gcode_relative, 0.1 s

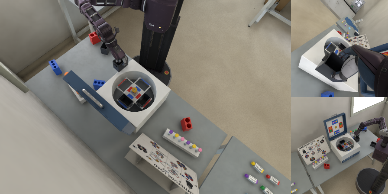R 436 -123 1021, 0 0 -100, 42 91 0, 44, tips 13 10 105, 20 66 105, 5 66 105, -9 35 47, -18 35 43. Base. Camera 997 127 1932, -39 -4 -92, -31 95 10

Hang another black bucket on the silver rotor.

G91 G1 X17.5 Y13.1 Z-5.1 A0.1 B-0.2 C0.3 S29.7
